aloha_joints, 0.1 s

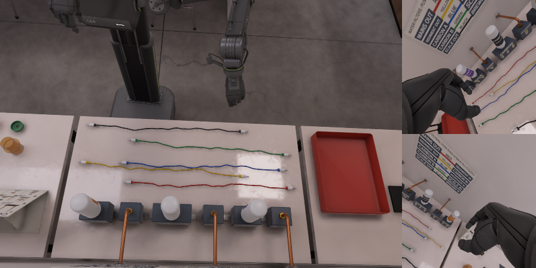R joints 164 4 -114 78 -50 81 -117, 407 57 754, 0 0 -100, 100 0 0, 14, tips 12 20 104, 13 58 106, 5 36 63, -9 33 55, -18 33 51. L joints 17 113 -17 104 94 -60 15, 428 521 488, -15 16 -97, -98 -12 13, 15, tips 12 -20 105, 13 -59 105, 5 -36 62, -8 -34 56, -18 -33 50. Torso joints 870. Base. Camera 963 411 1381, -40 2 -92, -9 99 6
[0.305, 1.971, -0.301, 1.818, 1.644, -1.048, 0.258, 0.19, 0.012, -0.020, 0.105, 0.013, -0.059, 0.105, 0.005, -0.036, 0.062, -0.008, -0.034, 0.056, -0.018, -0.033, 0.050, 2.856, 0.075, -1.990, 1.369, -0.864, 1.409, -2.047, 0.18, 0.012, 0.020, 0.104, 0.013, 0.058, 0.106, 0.005, 0.036, 0.063, -0.009, 0.033, 0.055, -0.018, 0.033, 0.051, 0.870, 0.000, 0.000, 0.000]

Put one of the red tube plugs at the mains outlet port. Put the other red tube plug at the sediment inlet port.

[0.154, 1.743, -0.362, 1.884, 1.179, -0.917, 0.459, 0.19, 0.012, -0.019, 0.105, 0.012, -0.059, 0.105, 0.005, -0.036, 0.062, -0.008, -0.033, 0.055, -0.017, -0.033, 0.050, 2.859, 0.077, -1.991, 1.371, -0.862, 1.409, -2.047, 0.18, 0.012, 0.020, 0.104, 0.013, 0.058, 0.106, 0.005, 0.036, 0.063, -0.009, 0.034, 0.056, -0.018, 0.033, 0.051, 0.870, 0.000, 0.000, 0.000]
